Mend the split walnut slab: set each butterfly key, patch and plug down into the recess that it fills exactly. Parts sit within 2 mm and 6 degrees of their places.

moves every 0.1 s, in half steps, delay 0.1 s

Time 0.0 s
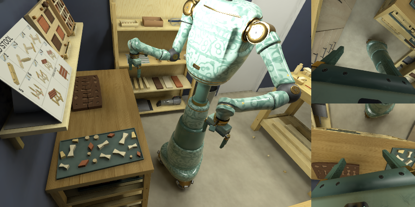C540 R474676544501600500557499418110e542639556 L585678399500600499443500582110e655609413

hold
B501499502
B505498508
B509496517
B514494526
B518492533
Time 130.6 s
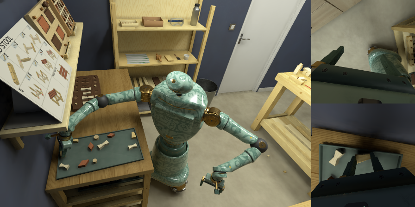C540 R375746411474594479439500579041e422700487 L612795389500600499409500542110e671711419

R503434521e494468519
R504442551
R504456581500502500500
R506478600498504499500
R507494604500504497500
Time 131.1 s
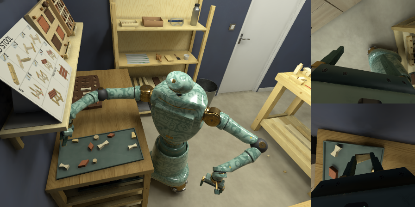C540 R376731424472594479440500580041e420694498 L612795389500600499409500542110e671711419

R509502606501504498500
R507502607501504498500
R507500607501504498500
R507502607501504498500
R507502604501504498500
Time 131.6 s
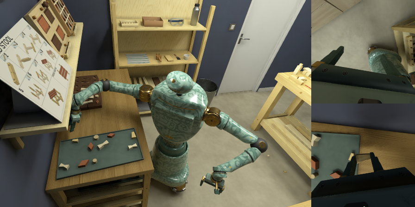C540 R378731453472594480443500582041e420694527 L612795389500600499409500542110e671711419

R509502606501504498500
R509500606501504498500
R506500606501504498500e543498582
R506500606501504498500e548502579
R507502604500504500500e553502576
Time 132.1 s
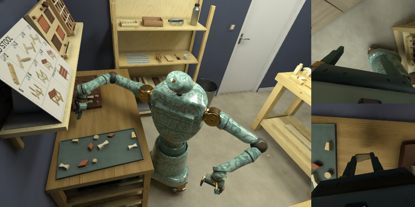C540 R380731481471594481446500584041e430693551 L612795389500600499409500542110e671711419

R509502606500504500500e557502571
R509500606501504498500e557504563
R507500604501504498500e556506554
R507500604500504500500e559510551
R506500603500504500500e558512546
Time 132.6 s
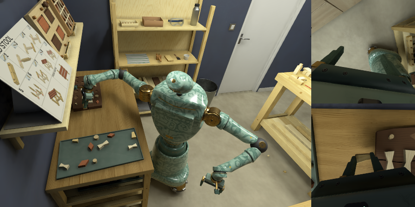C540 R382731510471594482449500586041e445694570 L612795389500600499409500542110e671711419

R507500604500504500500e557512539
R507502604501504498500e553512533
R507500604501504498500e552514529
R507500604500504500500e546514524
R507500604500504500500e545512521
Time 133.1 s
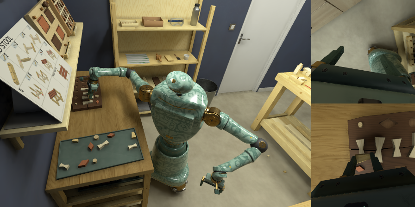C540 R384731539470594483452500588041e461698580 L612795389500600499409500542110e671711419

R507500602500504500500e535512515
R507502602503504500500e532512512
R507504596503504500500e522526506
R506510585500504500500e510546498
R503520561500506500500e502558491
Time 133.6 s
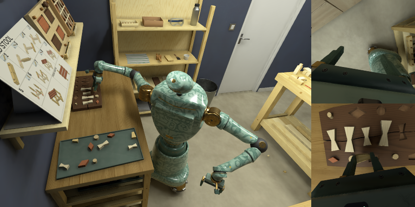C540 R386732566469594484455500589041e470702584 L612795389500600499409500542110e671711419

R503524540503508500500e494550489
R501518517e497532492
R500512506e494524492
R500506500e497516495
Re500500500
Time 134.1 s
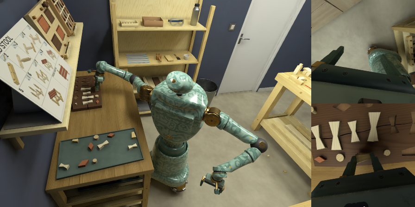C540 R386737573469594486458499591041e470714582 L612795389500600499409500542110e671711419

R500500500
hold
hold
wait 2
R500506500
R498514499499500502500
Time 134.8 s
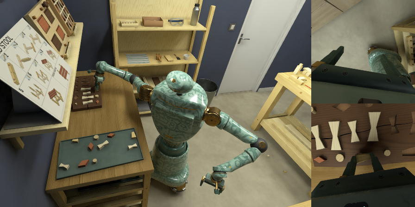C540 R386737573469594486458499591041e470714582 L612795389500600499409500542110e671711419

R500516500
R500512500
R500510500
R500510500
R502510501
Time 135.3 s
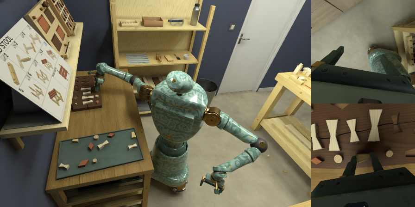C540 R386740573468594486458500591041e470717581 L612795389500600499409500542110e671711419

R502516501
R500522500
R500526500
R500526500
hold
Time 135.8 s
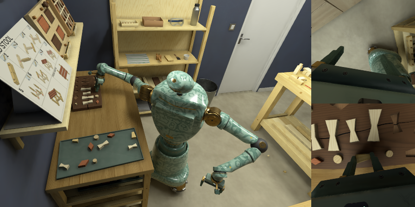C540 R386742573467593486459499591041e471718581 L613795389500600499409500542110e671711419

hold
R500504500
R502502501500500497510
R502500501500500497508
hold
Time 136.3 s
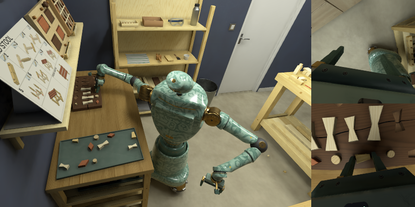C540 R386743573468594486459500591050e471719581 L612795389500600499409500542110e671711419

hold
hold
hold
R501482498
R502466491500498500500e493482505
R505466467501494498500e495480503
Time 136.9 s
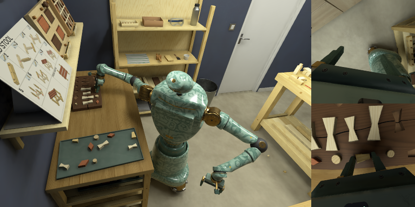C540 R386742573469594486459500591049e471717581 L612795389500600499409501542110e671711419

R508474438501490498500e495482503
R513484415501486498500e492486501
R516492400501486498500e490488499
R515498391500486497500e483490496
R515498391500486497500e477490493
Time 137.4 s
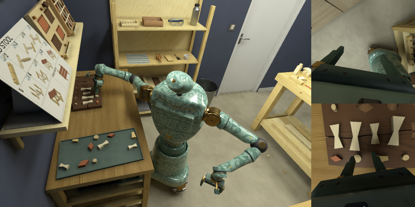C540 R389736555471594484450499587049e469713582 L612795389500600499409500542110e671711419

R515500391500486497500
R517500393500486497500
R515498391500484497500e455484479
R516498390500484497500e447484473
R515500391501486498500e444482467
